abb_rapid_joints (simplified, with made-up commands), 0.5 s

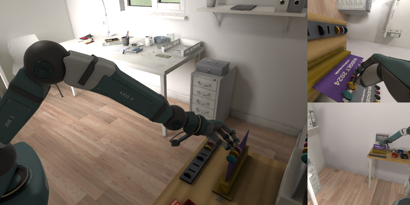R joints 27 36 96 -13 -67, 684 -341 158, 28 -76 -59, 94 35 -1, 0, tips 15 40 125, 22 55 125, 3 55 125. Torso joints 522. Base. Camera 193 -616 659, 48 70 -52, 80 -59 -5
MoveAbsJ [26.6,35.6,95.5,-12.6,-66.9], v10, fine, tool0;
g_MoveTo 0.4;
Set_thumb [14.7,39.8,124.6];
Set_index [21.7,55.3,125.3];
Set_middle [3.4,55.1,124.8];
Set_torso [521.7];
Set_base [0.0,0.0,0.0];

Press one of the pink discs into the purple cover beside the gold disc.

MoveAbsJ [26.7,36.4,95.2,-12.7,-66.8], v20, fine, tool0;
g_MoveTo 0.0;
Set_thumb [18.5,56.9,117.9];
Set_index [19.7,44.7,121.2];
Set_middle [4.2,49.1,122.3];
